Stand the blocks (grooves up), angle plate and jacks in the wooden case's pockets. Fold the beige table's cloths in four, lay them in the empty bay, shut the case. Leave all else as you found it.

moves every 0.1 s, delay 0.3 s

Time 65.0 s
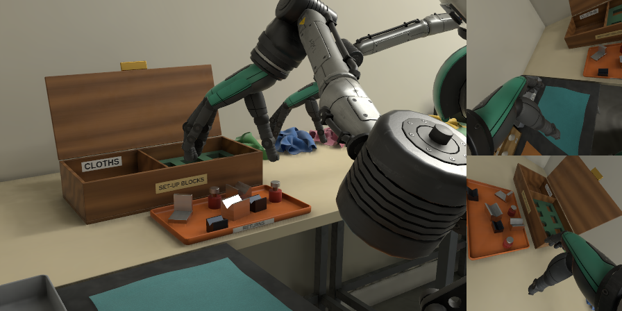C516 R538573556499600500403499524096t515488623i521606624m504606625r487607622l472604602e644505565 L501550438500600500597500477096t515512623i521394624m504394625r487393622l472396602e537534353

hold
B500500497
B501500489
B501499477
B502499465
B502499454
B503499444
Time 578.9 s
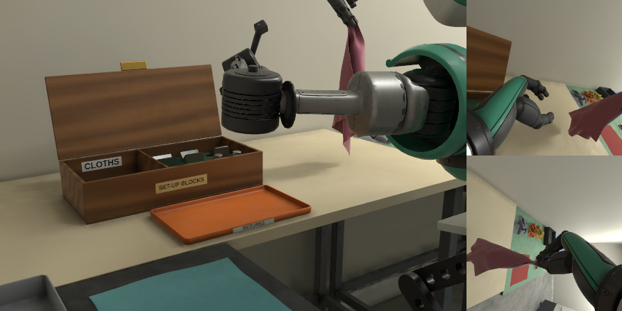C516 R580509612556583497505499600000t516540625i524549625m506547624r490543556l478542551e627493560 L530548587575546546553500415036t515479625i524427626m506427626r490459566l478461560e508534459

hold
Le500504500
Re497499496 Le500511501
Le499515503
R500500500 Le500517502
Le500517502
Le501517503
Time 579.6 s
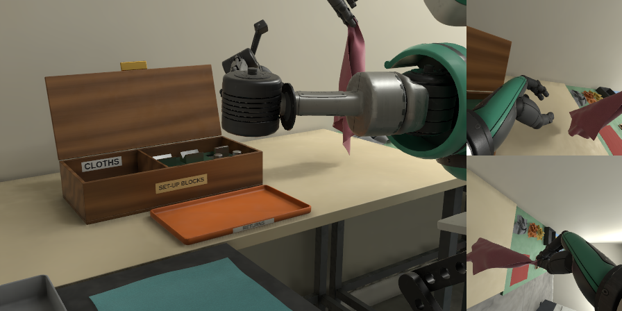C516 R580509612556583497506500600000t516540625i524549625m506547624r490543556l478542551e627493559 L530548587575546547553500415036t515479625i524427626m506427626r490459566l478461560e508536459

Le501520504
L500499500500501500500e501518504
L501501500e502521505
L501500500e502521506
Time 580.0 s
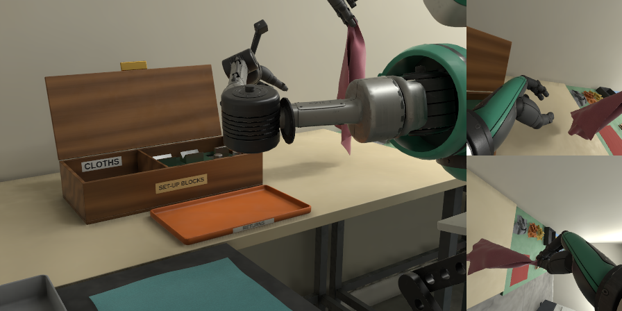C516 R580509612556583497505500600000t516540625i524549625m506547624r490543556l478542551e627493559 L530549587575546546553499415036t515479625i524427626m506427626r490459566l478461560e508543460

Le504523507
Le505527509
Le507529511
L501501500e509531513
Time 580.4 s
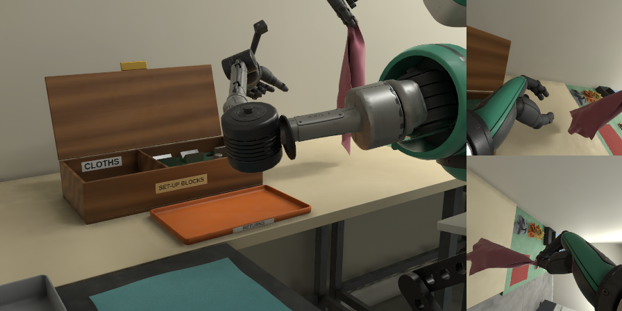C516 R579509612556583498505499600000t516540625i524549625m506547624r490543556l478542551e627493559 L530548587576546546552500415036t515479625i524427626m506427626r490459566l478461560e509551462

Le511532516
Le513533519
L501500500e516533522
Le519533525
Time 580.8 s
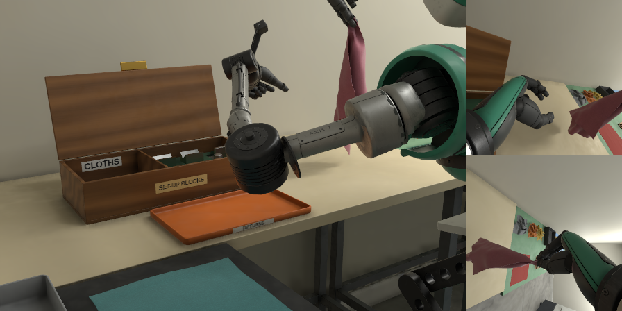C516 R580509612556583497505499600000t516540625i524549625m506547624r490543556l478542551e627493559 L530548587576546546552500415036t515479625i524427626m506427626r490459566l478461560e511562466

Le522531528
L502501500e525530530
Le522523526
L503501500500499501500
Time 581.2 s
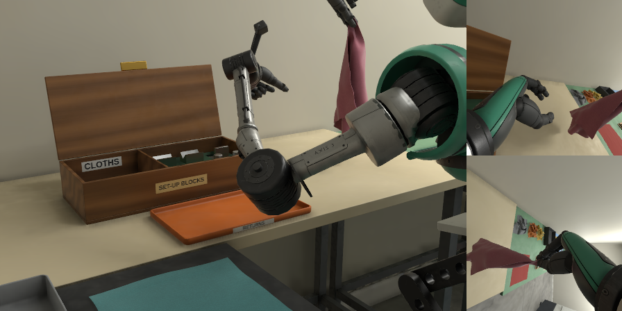C516 R580509612556583497505499600000t516540625i524549625m506547624r490543556l478542551e627493559 L530548587575546547553500415036t515479625i524427626m506427626r490459566l478461560e517575474

R500500500501501499500 L505500500500497501500
R499499500502501499500 L508501499500495501500
R498500501503500500500 L511502499500493501500
R497500502503500500500 L514504499500490501500
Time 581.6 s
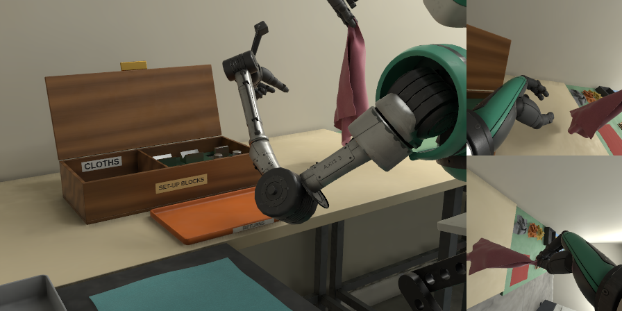C516 R580509612556583497505499600000t516540625i524549625m506547624r490543556l478542551e627493559 L530549587575546547553500415036t515479625i524427626m506427626r490459566l478461560e525585483

R498500502504500500500 L516504499500488501500
R497501502504500500500e499502503 L517504498501488501500
R497500502505500500500e500502504 L517503498501488501500
R497501502504501500500e498504503 L518504498501488501500
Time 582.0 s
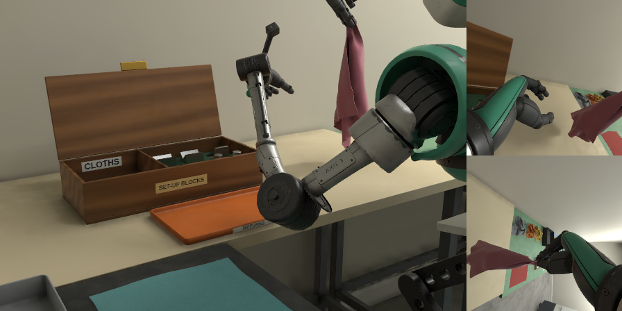C516 R579509613557582500506496600000t516540625i524549625m506546624r490543556l478542551e626494558 L534549587569547554561501421036t515479625i524427626m506427626r490459566l478461560e527587481

R498501502504501500500e498503501 L517505499500488501500e514512503
R497500502504500500500e498502501 L517505499500488502500e518514507
R497500502505500499500e498503501 L518505499500488502500
R497500502504500499500 L518504499501488502500
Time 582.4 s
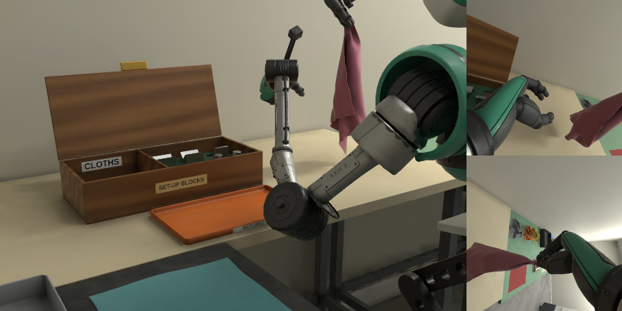C516 R578509614557582504507490599000t516540625i524549625m506546624r490543556l478542551e625495559 L540551587558547566574502433036t515479625i524427626m506427626r490459566l478461560e530591478

R497501502504501500500 L517504499501488501500
R497501502504501500500 L517505499500488501500
R497500502505500500500 L517504500500487501500
R497500502505500500500e499503502 L518504500500487501500
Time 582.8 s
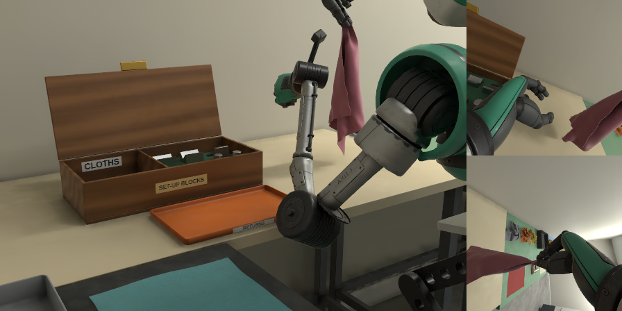C516 R576509615557581509507484599000t516540625i524549625m506546624r490543556l478542551e625496559 L546553587545548575584505446036t515479625i524427626m506427626r490459566l478461560e536595480

R497500502504500500500e498505503 L517504499501488502500
R497501502504501500500e497507503 L517505499500488502500
R497500502504500499500 L517504500500488502500
R497500502504500499500 L518504500501488501500
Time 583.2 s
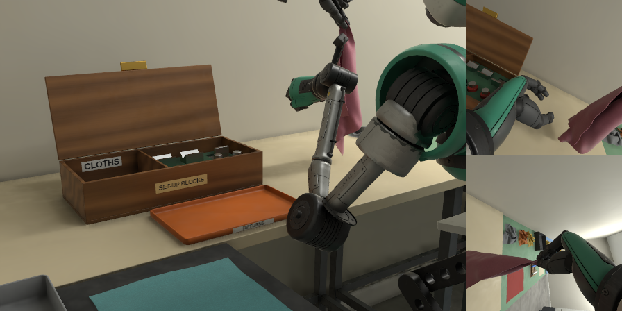C516 R575509616557581514508478597000t516540625i524549625m506546624r490543556l478542551e624497559 L552555587531547583592506462036t515479625i524427626m506427626r490459566l478461560e541598484

R497500502504500500500 L518505500501488501500
R497501502505501500500 L517505500500487501500
R497501502505501500500 L517504500500487502500
R497501502504500500500e498505502 L518504502500488502500e514498520
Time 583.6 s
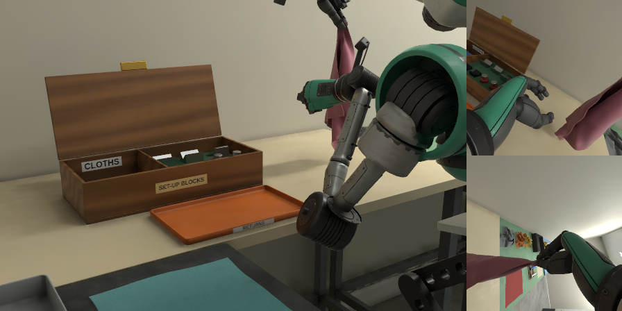C516 R574510617558580517508473596000t516540625i524549625m506546624r490543556l478542551e623499560 L558556586515547587597508478036t515479625i524427626m506427626r490459566l478461560e546600490

R497500502504500500500e498505503 L519504504500488501500e515496522
R497500502504500500500e498505502 L520503506500488501500
R497500502505501500500e497505500 L522503507500488501500
R497501502504501499500 L522503508500487502500
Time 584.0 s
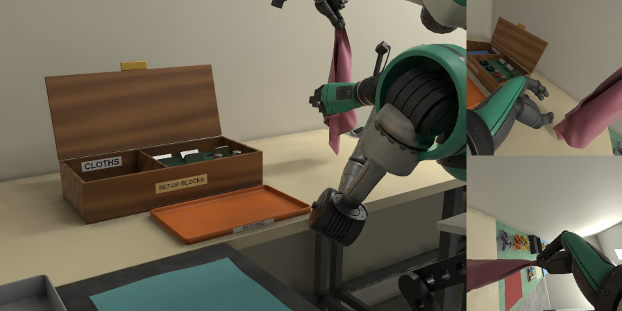C516 R572510618558579522509467594000t516540625i524549625m506546623r490543556l478542551e622500560 L564558587499546589599510496036t515479625i524427626m506427626r490459566l478461560e553600497

R497501502504500499500 L522503509500487502500
R497501502504500500500 L522503509500488501500e530494521
R498500502504500500500 L521503509500489501500e535498515
R498500501504500500500 L518502507499491501500e536500509
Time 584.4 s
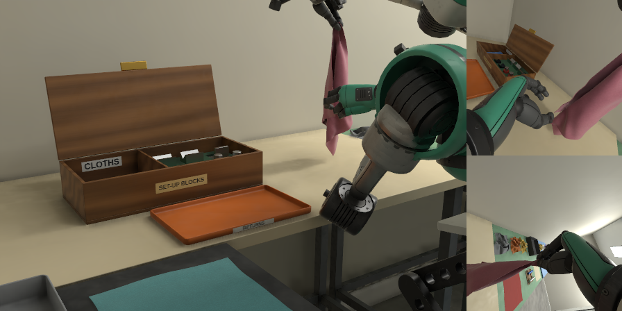C516 R571510619558577526510462592000t516540625i524549625m506546623r490543556l478542551e620502560 L572559589483546587598511513036t515479625i524427626m506427626r490459566l478461560e561598507

R498500501e498505502 L514502505499493501500e529500505
R499499501502501500500 L509500503500495500500e518499503
L505501502e509499501
Le503500500
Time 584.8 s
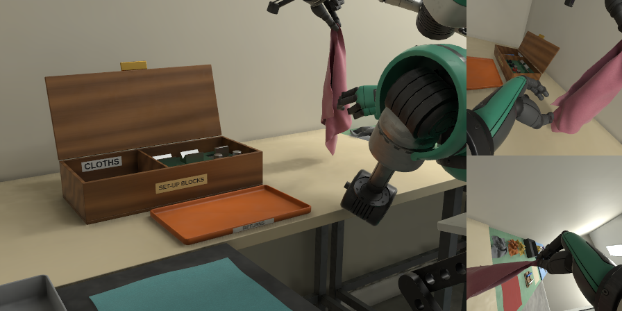C516 R570511620559575530509457590000t516540625i524549625m506546623r490543556l478542551e619503560 L580561593468546583595513529036t515479625i524427626m506427626r490459566l478461560e573597513

hold
hold
hold
hold
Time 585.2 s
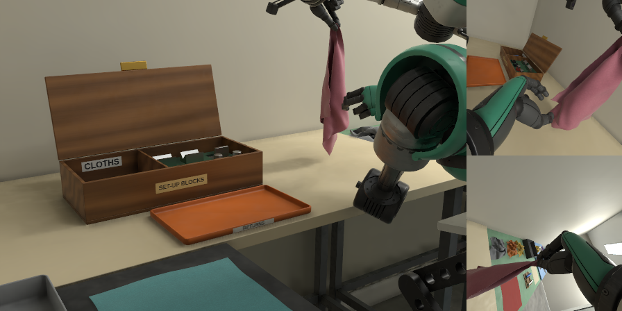C516 R570511620559575530510456589000t516540625i524549625m506546623r490543556l478542551e619504560 L582561593465546581593513533036t515479625i524427626m506427626r490459566l478461560e579596514

hold
hold
hold
hold
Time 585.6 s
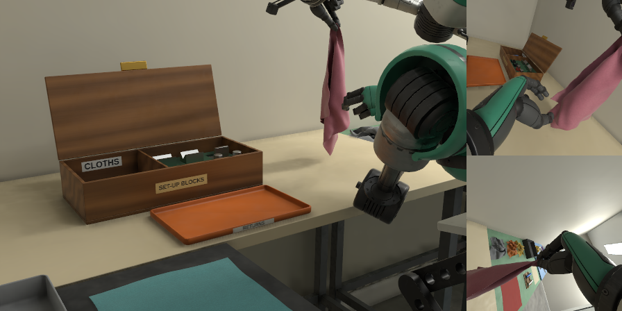C516 R570511620559575530510456589000t516540625i524549625m506546623r490543556l478542551e619505560 L582561593465546581593513533036t515479625i524427626m506427626r490459566l478461560e579596514

hold
hold
hold
hold
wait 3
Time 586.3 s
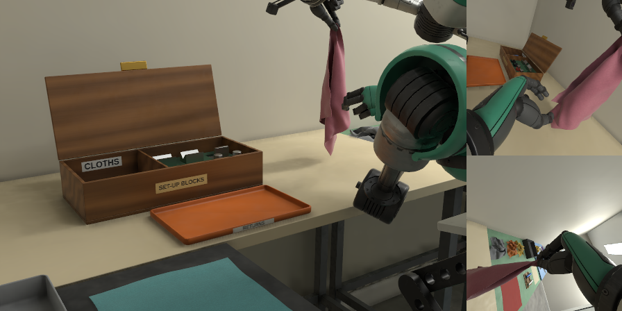C516 R570511620559575530510456589000t516540625i524549625m506546623r490543556l478542551e619505560 L582561593465546581593513533036t515479625i524427626m506427626r490459566l478461560e578596514

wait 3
L498500500t500496500i500504500m500504500
L496501501t500495500i500506500m500506500
L492502503501499499500t500498500i500502500m500501500e492499500
L488503504502498498500t500493499i500504499m500503499r500500499l501499499e488498501
L483504506503498498500t500499500i500502500r500501500e483498501
L480506508503498497500t500494499i500505499m500505499r500500499e480498500
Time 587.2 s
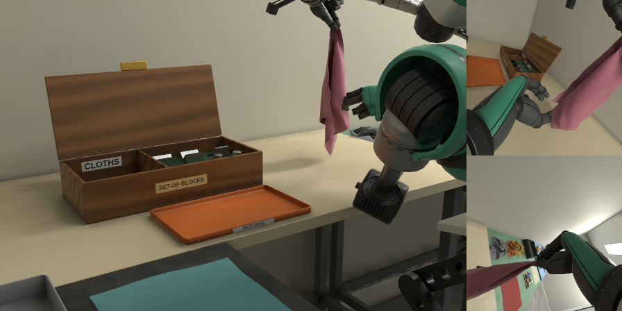C516 R570511620559575530510456589000t516540625i524549625m506546623r490543556l478542551e619505560 L581561594465546581594513533030t515476625i524431626m506431626r490459566l478461560e578597514

L479507510503499497500t500501500i500500501m500501500r500500501e479495502
L482507513502499498500i500499500l500501501e480493503
L485507516e482491506
L488506518e484489508
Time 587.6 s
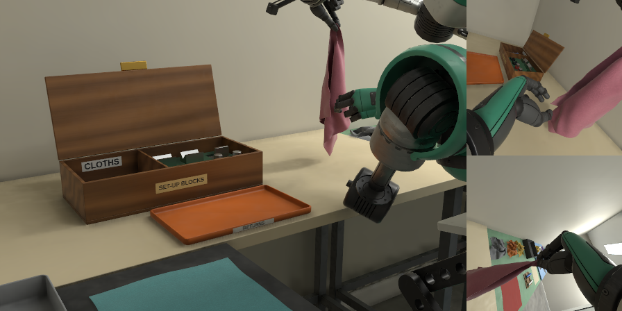C516 R570511620559575530510456589000t516540625i524549625m506546623r490543556l478542551e619505560 L575563596464544582593509536023t515472624i524434625m506434625r490460566l479460559e572596514

R500500500 L491505517500500499500e487490507
L493504514e491491506
L495503509e493493504
L497502505e493495503
